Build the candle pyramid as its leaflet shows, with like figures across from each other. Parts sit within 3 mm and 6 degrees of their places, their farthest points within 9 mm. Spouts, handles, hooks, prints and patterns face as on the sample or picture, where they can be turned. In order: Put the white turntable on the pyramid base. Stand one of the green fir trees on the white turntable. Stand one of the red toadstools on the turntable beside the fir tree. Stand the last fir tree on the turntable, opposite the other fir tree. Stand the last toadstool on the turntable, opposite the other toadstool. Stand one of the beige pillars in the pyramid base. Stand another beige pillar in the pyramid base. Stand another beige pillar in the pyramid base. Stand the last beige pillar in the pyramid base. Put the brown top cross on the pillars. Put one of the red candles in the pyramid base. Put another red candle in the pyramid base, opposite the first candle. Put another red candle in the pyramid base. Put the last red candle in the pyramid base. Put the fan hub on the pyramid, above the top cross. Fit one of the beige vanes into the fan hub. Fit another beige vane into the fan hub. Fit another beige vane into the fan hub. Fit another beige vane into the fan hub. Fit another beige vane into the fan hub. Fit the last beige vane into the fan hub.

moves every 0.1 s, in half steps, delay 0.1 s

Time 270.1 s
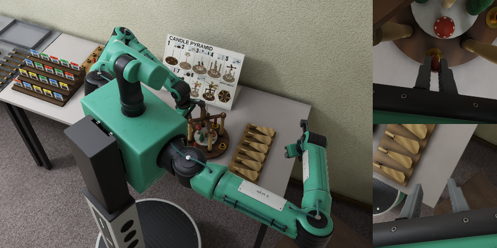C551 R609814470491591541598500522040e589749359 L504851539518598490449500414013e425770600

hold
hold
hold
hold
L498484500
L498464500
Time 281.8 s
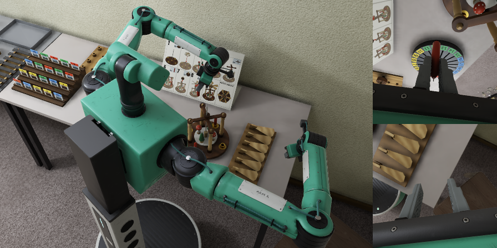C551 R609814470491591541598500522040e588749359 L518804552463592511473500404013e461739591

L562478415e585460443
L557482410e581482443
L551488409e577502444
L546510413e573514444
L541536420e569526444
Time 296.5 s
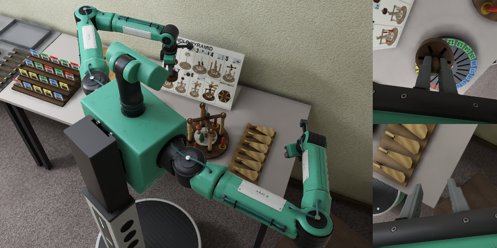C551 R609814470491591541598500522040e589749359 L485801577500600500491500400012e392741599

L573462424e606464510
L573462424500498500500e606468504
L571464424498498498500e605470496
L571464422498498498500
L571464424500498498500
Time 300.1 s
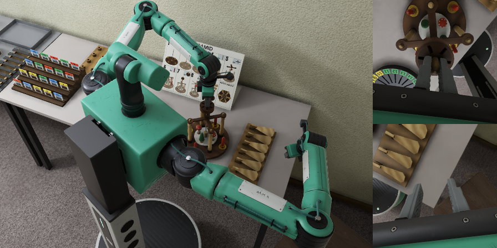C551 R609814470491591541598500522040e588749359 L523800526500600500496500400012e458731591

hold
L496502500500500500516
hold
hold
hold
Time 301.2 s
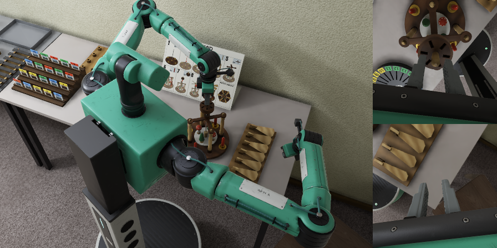C551 R604817472489592537595499531023e591749363 L523793527500600500496500400028e456727591

R432534528489464495500 L451476543
R432534528487466494500e530494570 L435498559
R432534528489466493500e528492572 L426510568
R434530529491466491500 L422516569e396524526
R436532529489466491500 L422516569e393522520
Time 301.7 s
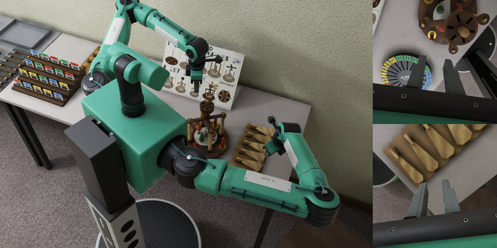C551 R587827480485596522581499559023e598748379 L510787539501600500496500400028e437727597

R436532529489464491500 L422516567
R436534529491464491500 L422518569
R438532529493466489500 L423516570
R438532529493468489500 L423516570
R445530526493470491500 L422516569e393526484
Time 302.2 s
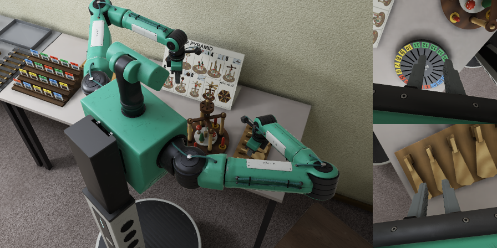C551 R569837489490599507555499584023e604749406 L487793560501600500496500400028e400736600

R455526521495476491500 L422516569
R473528511498484496500 L424514568
R488530503500492498500 L424516568
R496520500 L426516566
L430514562
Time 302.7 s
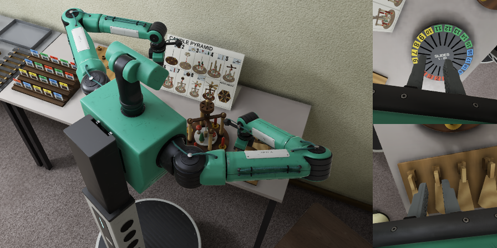C551 R560845493494600503540500591023e604753417 L466798579501600500496500400028e372745591

L446510548
L462506532
L482502514
hold
hold
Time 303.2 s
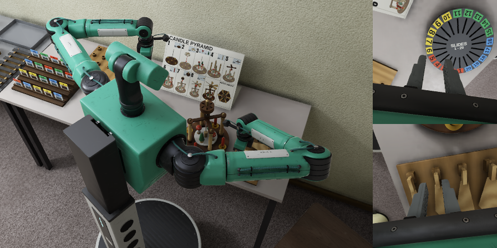C551 R560845493494600503541500591023e604753417 L456800589501600500496500400028e363748586

hold
hold
hold
hold
L503496494
hold
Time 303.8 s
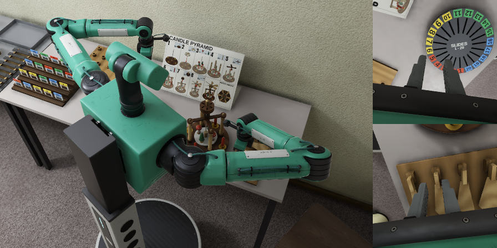C551 R560845493494600503541500591023e604753417 L456800589500600500496500400028e363748587

hold
L500498498
hold
R502504496
R506518497
R511534495
R506546497
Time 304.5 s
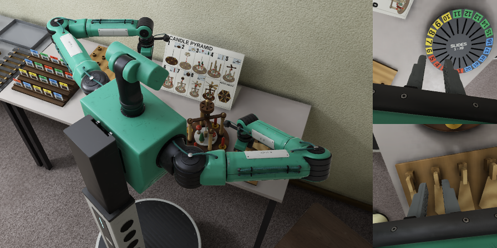C551 R561847493494600503541500591023e604754417 L456800589500600500496500400028e363748587

R502550498
R498538498
R498522498
R498508498
hold
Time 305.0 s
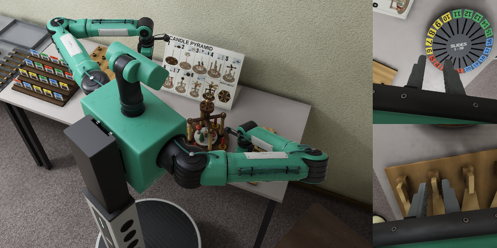C551 R562858493494600503541500591023e604760419 L457800589500600500496500400028e363748587

R500498498502500500477
hold
hold
hold
hold
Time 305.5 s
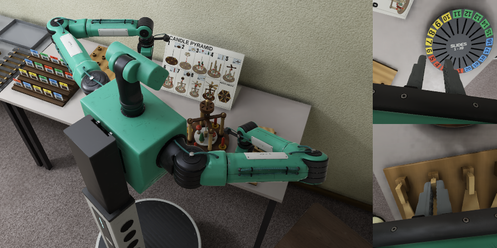C551 R562858493494600504541499591007e604760419 L456800589500600500496500400028e363748587

R498496498
R500490498
R500478498
R500466498e502476496
R498448498 Le504496502
R498430498
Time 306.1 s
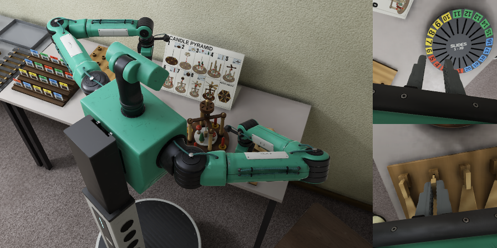C551 R562851493494600504541499591007e604755417 L457800589500600500496500400028e363748587

R496412504498502500500
R491404507
R482400516498502500500
R473402523500504498500
R464408532500506498500
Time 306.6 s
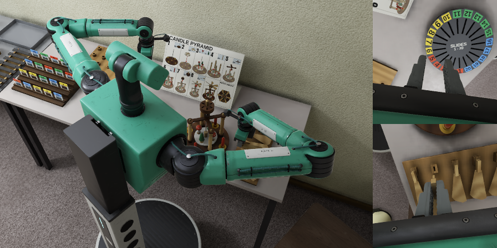C551 R559826497495600503543499590007e604743417 L457800589500600500496500400028e363747587

R457414539498506498500e490450553
R450422547498506498500e484450571
R446428550498506498500e479454576
R442432552498508498500
R442434552498508496500
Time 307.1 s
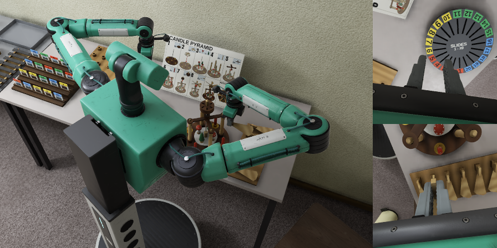C551 R545805509497600502548500588007e599730435 L456800589500600500496500400028e363748587

R444434552498508496500
R444436552498508498500
R453448543500506498500
R464466530500504498500
R480490516e483488528
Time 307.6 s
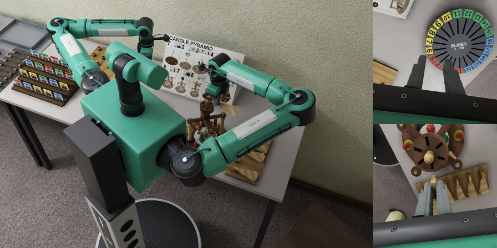C551 R531791522500600500554500584007e591721452 L456800589500600500496500400028e363748587

R491512505
R498516500
hold
R500500498
hold
hold
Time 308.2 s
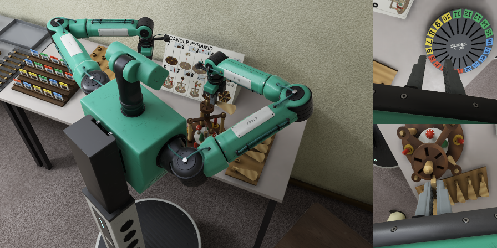C551 R530793524500600500554500584007e590721454 L457800589500600500496500400028e363748587

R498502496
R499506494502500502500
R497508494504500504500
R497508494504500504500
R499510494
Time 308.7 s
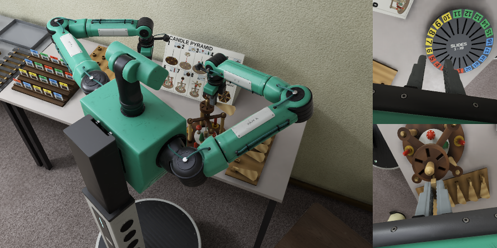C551 R530794523498600501554500584007e591723454 L456800589500600500496500400028e363748587

R499510494
R498510496
R498510498
R500510498
R500510496
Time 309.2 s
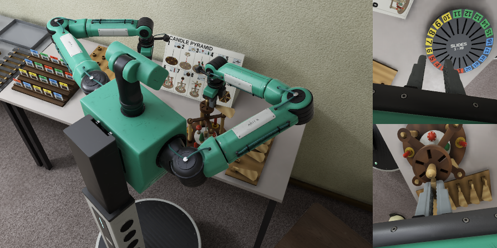C551 R530797523498600502554500584007e591725454 L456800589500600500496500400028e363748587

R500514496500500502500
R500516496
R500516496
R498516496
R498514496
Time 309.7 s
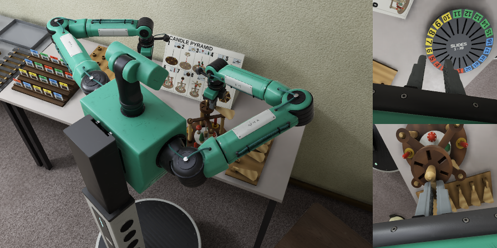C551 R530800523497600502554500584007e592726454 L456800589500600500496500400028e363748587

R500498498
hold
hold
R498498496
hold
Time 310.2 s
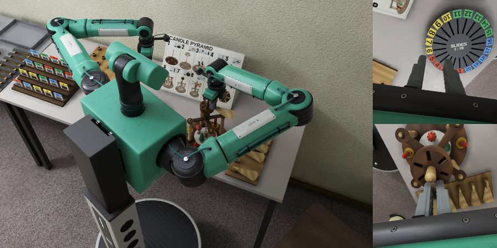C551 R530800523497600502554500584007e592726454 L456800589500600500496500400028e363748587

hold
R498498496502500500510
R498498496502500500506
hold
R500486498
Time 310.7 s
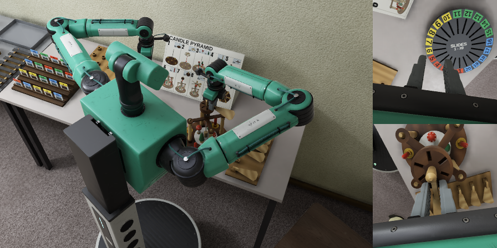C551 R530800523497600503554499584013e592726454 L456800589500600500496500400028e363748587

R502468498
R506450497
R513442495500500500510
R537454492500498500500
R563472491500494502500
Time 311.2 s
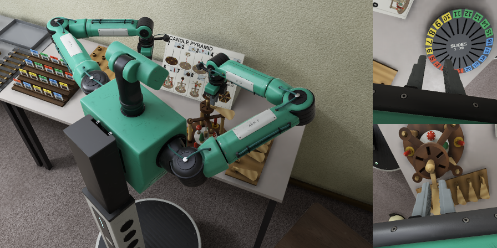C551 R531791522497600502554499584022e592722451 L456800589500600500496500400028e363748587

R586486488502492502500
R598492487502492502500e525514437
R598500485502492502500
R592512486502490500500
R582540489502492500500
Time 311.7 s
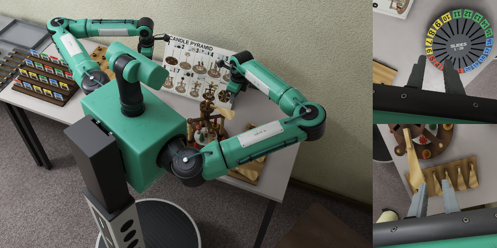C551 R556787520495600503547499588023e599727433 L457800589500600500496500400028e363748587

R570566490500494500500
R551584492500494500500
R537592492e509544495
R525598493502498500500e506544503
R517600494
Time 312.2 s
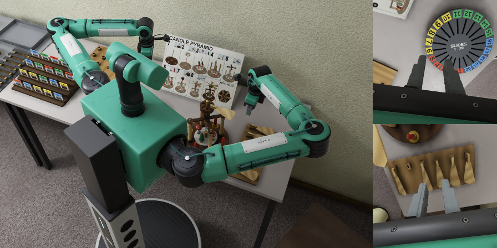C551 R570805518494600503543500590023e602737429 L457800589500600500496500400028e363748587

R509602495
R504600496
R502598498
R500596498e498544518
R498578496
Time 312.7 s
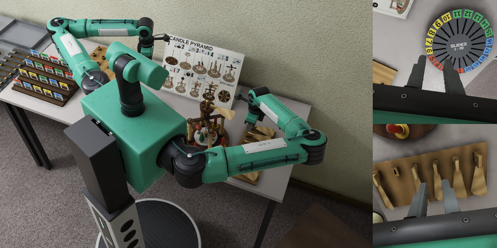C551 R573833518494600504542499591023e602750431 L457800589500600500496500400028e363748587

R498552498
R500526498
hold
hold
hold
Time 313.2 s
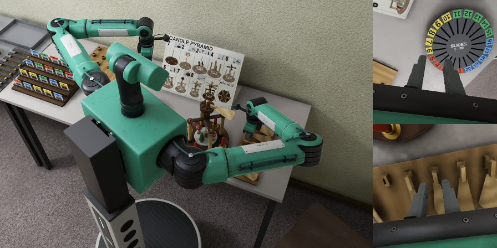C551 R573846518494600504542499591023e602756433 L456800589500600500496500400028e363748587

R500514498500498500500
R500532498
R500546496
R500548498
R498538498
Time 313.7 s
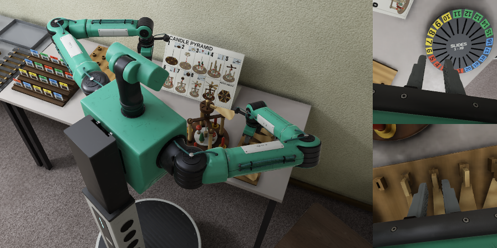C551 R573855518494600503542500591023e601761435 L456800589500600500496500400028e363749587

R500522498
R500508498
hold
hold
R498498496500500500477
hold
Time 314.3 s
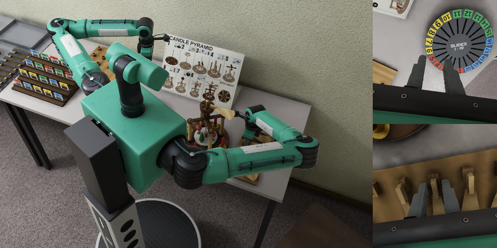C551 R573858518494600504542499591023e601763436 L456800589500600500496500400028e363749587

R500498498
hold
R500496498
R500492498
R500482498
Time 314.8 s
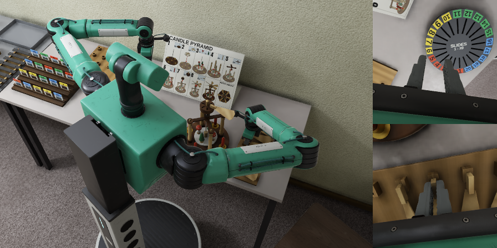C551 R573858518494600503542500591007e601763436 L456800589500600500496500400028e363749587

R500470498
R500452498
R500430498
R504414502500498500500e503454494
R509406505500494500500e502448496 Le504494502
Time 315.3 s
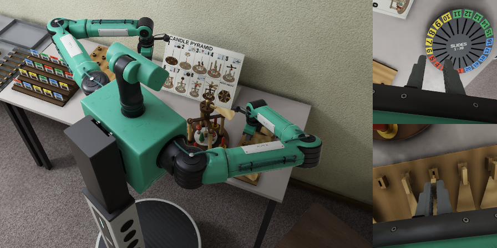C551 R573847518494600504542499591007e602758433 L457800589500600500496500400028e363749587

R513416512500490498500
R513440514498488498500
R504446519498482500500
R484446518500476500500
R462438516500470498500
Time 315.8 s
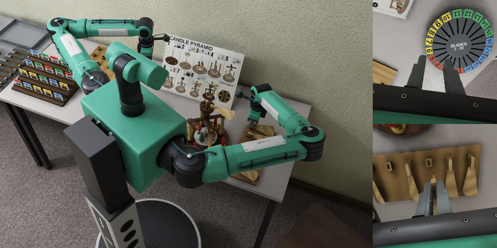C551 R575826522494600502530500595007e602746435 L457800589500600500496500400028e363748587

R444432514500466496500
R432428510498464496500
R426428510498462498500e483456538
R424430509500462498500
R423430507500464498500
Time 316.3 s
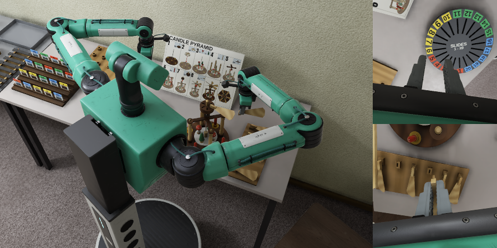C551 R561810526497600500501500600007e599738442 L456800589500600500496500400028e363748587

R423428507500464498500
R423428507500464500500
R425432507500466500500
R429440506500468498500
R441462505500474498500
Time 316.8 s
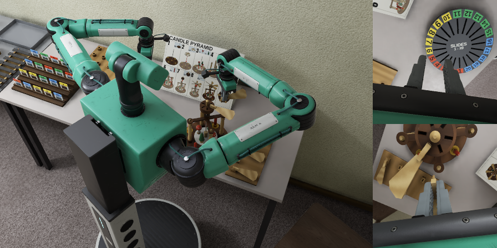C551 R540791528499600500467500595007e593728452 L456800589500600500496500400028e363748587

R460494501500482500500
R478522499502488500500
R492538497e499514510
R498532496
R498514498
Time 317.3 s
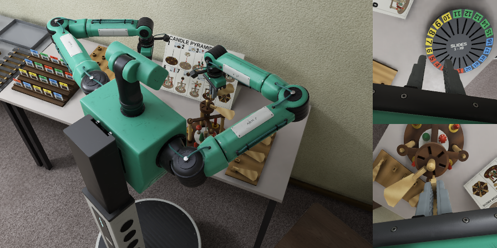C551 R530791530500600500453500588007e589727459 L457800589500600500496500400028e363748587

hold
hold
hold
R502500496
R502504496498500502500
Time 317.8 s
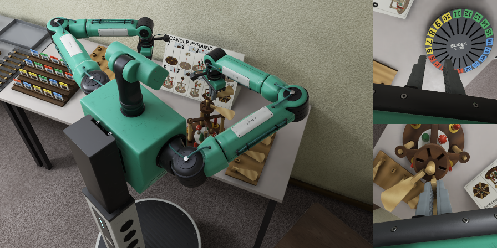C551 R530793530500600500453500588007e589728459 L456800589500600500496500400028e363748587

R500508496498502504500
R500510496498502504500
R502510496498502504500
R502510496
R500508496
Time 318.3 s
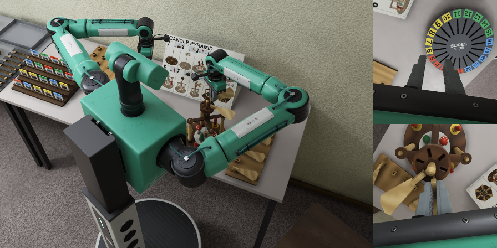C551 R530796530497600498454500589007e590730459 L456800589500600500496500400028e363748587

R498508496
R498510498
R500512498
R500514498
R500514498
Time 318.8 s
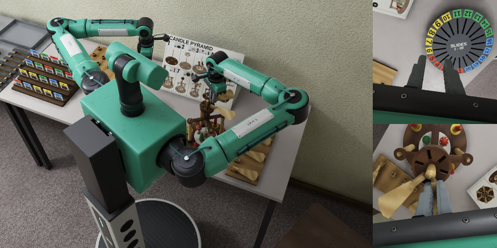C551 R530798530497600498454500589007e590732459 L456800589500600500496500400028e363748587

R500514498
R500516496
R500516496
R500498498
hold
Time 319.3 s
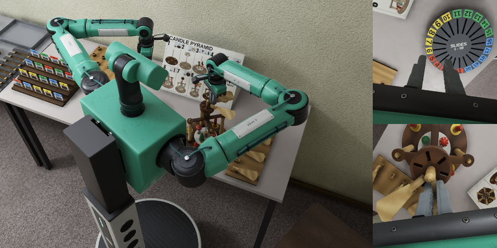C551 R530800530496600498454500589007e590733460 L456800589501600500496500400028e363748587

hold
hold
hold
hold
R500500496500500500510
R500498496502500500506
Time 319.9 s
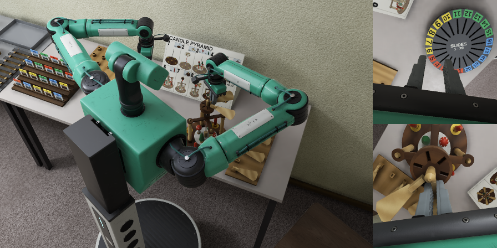C551 R530800530497600498454500589007e590733460 L456800589500600500496500400028e363748587

R500498496
R500486496
R500470496
R502454498
R508446499500504500510
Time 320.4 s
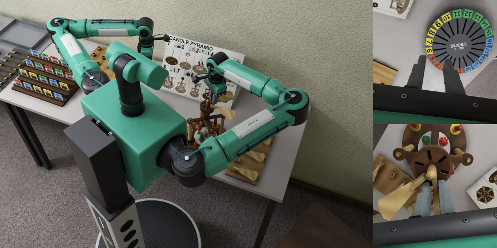C551 R531797530497600499454500589013e590731459 L456800589500600500496500400028e363748587

R523460497500512500500
R539484496500522502500
R555502496500528502500
R565510497500534500500
R567512498500536500500
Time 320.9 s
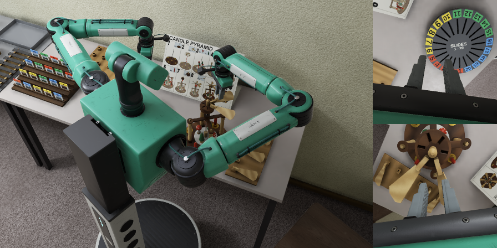C551 R540790530496600499471499596023e593729451 L456800589500600500496500400028e363748587

R567512498500536500500e514504469
R569514498500536500500
R569514498500536500500
R569524496500536502500
R567532496502536500500
